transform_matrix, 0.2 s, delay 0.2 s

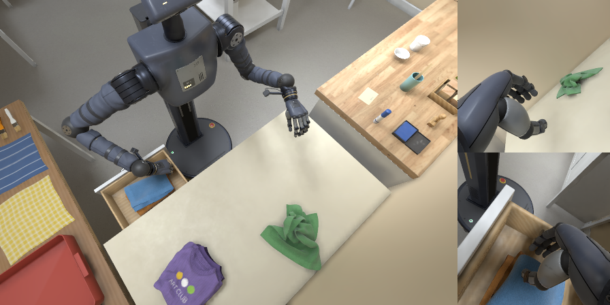R 197 -326 735, -11 -24 -97, 6 97 -24, 36, tips 15 21 124, 21 72 126, 4 72 126, -13 73 122, -28 75 109. L 521 235 986, 58 -27 -77, -70 33 -64, 46, tips 15 -16 124, 21 -77 125, 4 -78 125, -12 -78 122, -28 -80 109. Base. Camera 683 -291 1839, -29 26 -92, 63 77 2
right matrix: -0.992 0.057 -0.114 0.197 0.082 0.968 -0.235 -0.326 0.097 -0.243 -0.965 0.735; gripper: 0.036; thumb: 0.015 0.021 0.124; index: 0.021 0.072 0.126; middle: 0.004 0.072 0.126; ring: -0.013 0.073 0.122; little: -0.028 0.075 0.109
left matrix: -0.426 -0.698 0.575 0.521 -0.905 0.326 -0.274 0.235 0.004 -0.637 -0.771 0.986; gripper: 0.046; thumb: 0.015 -0.016 0.124; index: 0.021 -0.077 0.125; middle: 0.004 -0.078 0.125; ring: -0.012 -0.078 0.122; little: -0.028 -0.080 0.109
base: 0.000 0.000 0.000

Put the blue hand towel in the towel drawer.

right matrix: -0.992 0.057 -0.113 0.197 0.083 0.969 -0.235 -0.328 0.096 -0.242 -0.965 0.724; index: 0.021 0.072 0.125; little: -0.027 0.075 0.109
left thumb: 0.015 -0.017 0.124; middle: 0.004 -0.077 0.125; ring: -0.012 -0.077 0.121; little: -0.027 -0.080 0.109
